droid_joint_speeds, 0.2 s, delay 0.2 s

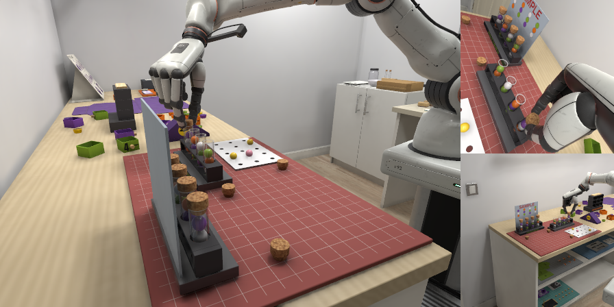R joints 37 42 58 15 78 -97, 714 -328 117, 2 1 -100, 90 44 2, 9, tips 21 44 176, 22 84 178, 10 64 89, -14 62 80, -31 59 72. Torso joints 427. Camera 1007 302 277, -52 -78 -35, -83 56 -2

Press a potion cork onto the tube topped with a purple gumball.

[0.00, 0.00, -0.01, 0.00, 0.01, 0.00, 0.92, -0.006, -0.047, 0.011, -0.007, 0.052, 0.014, 0.000, 0.000, 0.000, 0.000, 0.000, 0.000, 0.000, 0.000, 0.000, 0.000]
